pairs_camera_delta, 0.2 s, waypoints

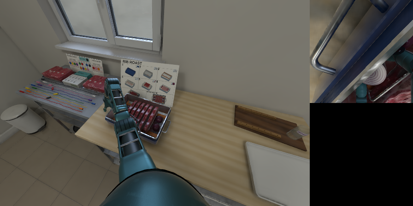R -243 71 765, 22 75 62, 93 4 -37, 117, tips 0 -116 131, 36 21 153, -37 21 152. Base. Head 0 47. Camera 639, 0 -68 -73

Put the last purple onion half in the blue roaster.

position x=+0 y=+0 z=+0 grip=-5 thumb thumb_x=+0 thumb_y=+1 thumb_z=+0 index index_x=-4 index_y=-2 index_z=+0 middle middle_x=+3 middle_y=-2 middle_z=+1
